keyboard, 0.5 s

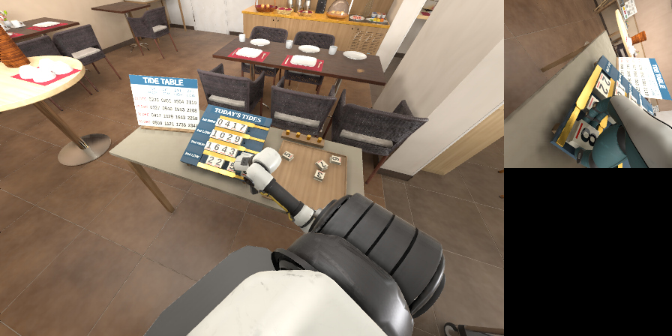R -16 610 469, 14 91 39, -94 1 33, 35, tips 15 22 124, 24 72 125, 6 71 125, -10 42 56, -22 41 51. Base. Head -40 50. Camera 674, 1 78 62, 100 -2 0

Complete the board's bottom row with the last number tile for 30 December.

> a15 f3 w9 k5 j2 x15
